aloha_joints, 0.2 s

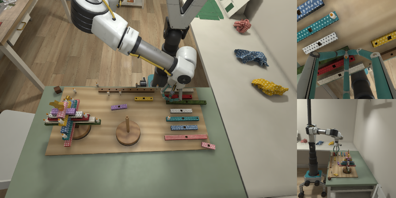R joints 97 33 -115 109 -93 68 42, 416 -66 57, 0 0 -100, -83 -56 0, 7, tips 0 -10 198, 8 5 199, -9 6 199. Torso joints 379. Base. Camera 823 -270 740, -51 11 -85, 6 99 9
[1.688, 0.584, -2.008, 1.910, -1.629, 1.184, 0.731, 0.04, 0.000, -0.010, 0.198, 0.008, 0.005, 0.199, -0.009, 0.006, 0.199, 0.379, 0.000, 0.000, 0.000]

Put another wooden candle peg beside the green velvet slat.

[1.680, 0.582, -2.011, 1.904, -1.637, 1.179, 0.730, 0.00, 0.000, -0.002, 0.196, -0.003, -0.002, 0.194, 0.002, -0.001, 0.194, 0.379, 0.000, 0.000, 0.000]
